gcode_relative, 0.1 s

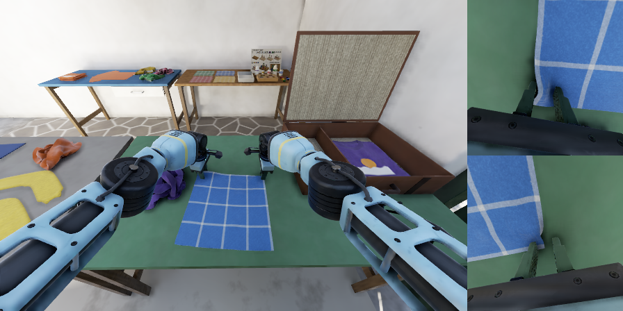R 668 -140 816, 5 2 -100, 100 1 5, 26. L 675 143 815, 9 -1 -100, -97 24 -9, 30. Base. Head 0 41. Camera 168 0 1378, 75 0 -66, 0 -100 0

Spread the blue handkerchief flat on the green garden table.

T1 G91 G1 X1.3 Y-0.2 Z0.5 A0.1 B-0.5 C0.0 S26.2
T2 G91 G1 X1.9 Y0.5 Z0.7 A0.2 B-0.4 C-2.0 S29.8
